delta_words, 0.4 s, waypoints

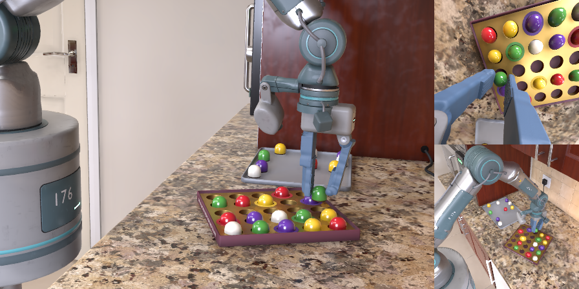R 171 310 1005, -1 100 0, -94 -1 33, 24. Camera 361, 1 23 97, 100 -2 0

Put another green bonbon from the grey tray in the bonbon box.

R right 2 down 16 away 2 tipaway 0 close 1
